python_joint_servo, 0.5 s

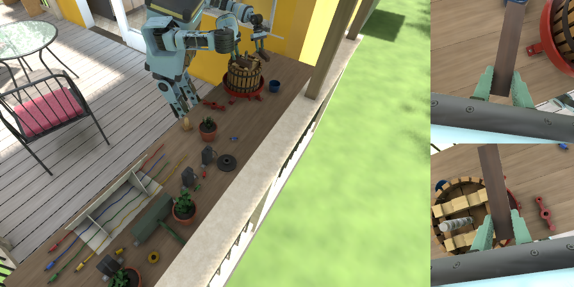R joints 113 11 -97 119 -103 98 133, 371 -24 330, 38 -18 -91, -43 -90 0, 29. L joints 52 66 -50 99 -97 58 -28, 485 355 179, 31 -38 -87, -77 -64 0, 29. Torso joints 492. Base. Camera 601 -1367 1168, -16 60 -78, 97 26 0
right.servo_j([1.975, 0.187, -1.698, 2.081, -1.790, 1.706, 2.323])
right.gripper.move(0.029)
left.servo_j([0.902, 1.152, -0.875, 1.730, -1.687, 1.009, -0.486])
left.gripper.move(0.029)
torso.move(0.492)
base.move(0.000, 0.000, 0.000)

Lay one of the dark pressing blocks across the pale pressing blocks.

right.servo_j([1.921, 0.027, -1.728, 1.976, -1.860, 1.669, 2.298])
right.gripper.move(0.000)
left.servo_j([0.899, 1.153, -0.875, 1.729, -1.685, 1.006, -0.489])
left.gripper.move(0.000)
